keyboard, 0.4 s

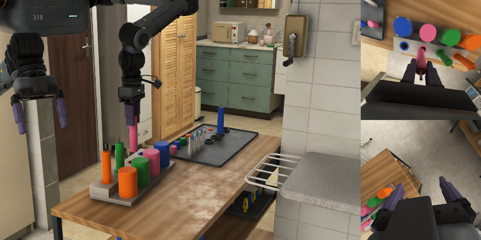R -338 325 1016, 24 89 -38, -80 -3 -60, 94. L -158 424 1389, 0 100 0, -36 0 -93, 27. Camera 619, 0 29 96, 100 -1 0

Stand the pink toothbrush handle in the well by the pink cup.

L> a4 f14 s7 x27
